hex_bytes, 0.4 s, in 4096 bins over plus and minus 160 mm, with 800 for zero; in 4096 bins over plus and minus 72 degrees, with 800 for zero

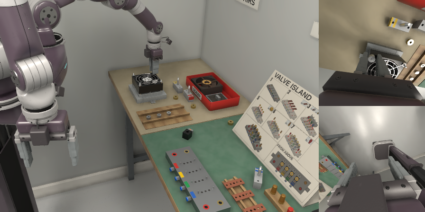R -236 500 532, 0 100 0, -100 0 -7, 94. L -12 701 1402, 0 100 0, 42 0 -91, 27. Base. Camera 799, 1 55 84, 100 -2 0

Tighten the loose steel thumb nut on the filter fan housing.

8008008008008008000007FD8007FD7F87FEB42FFF800800800
